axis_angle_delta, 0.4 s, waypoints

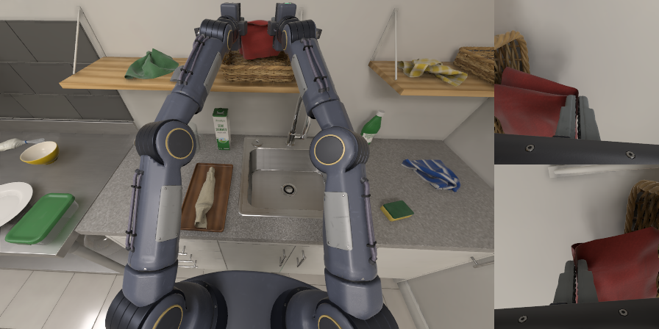R 822 -50 564, 98 22 -2, -2 0 -100, 3. L 821 66 563, 98 -20 -2, 3 0 100, 3. Base. Head 3 48. Camera 54 4 693, 67 3 -74, 5 -100 0

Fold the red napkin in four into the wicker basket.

right position: -0.5 0.0 -2.4; rotation: 0.01 1.00 -0.03 6.8; gripper: 0.0
left position: -0.5 0.0 -2.5; rotation: 0.03 1.00 0.00 6.7; gripper: 0.3
base: 0.0 0.0 0.0
